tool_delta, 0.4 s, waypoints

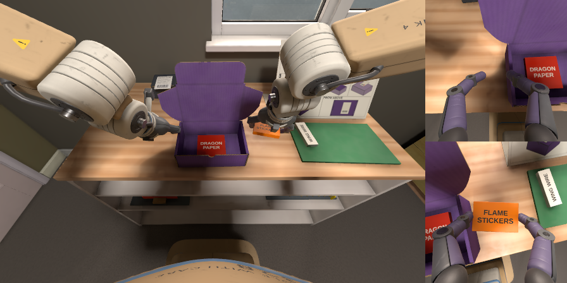R 181 368 364, 13 86 48, 97 -1 -26, 80, tips 0 -49 146, 0 47 147. L -154 356 338, -1 80 60, 100 0 1, 37, tips 0 27 146, 0 -27 147. Base. Head 0 50. Camera 473, 0 77 64, 100 0 0

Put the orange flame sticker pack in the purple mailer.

R451341481516500473485t500510500i500487499 L500499500500500500499i500500500 E499500
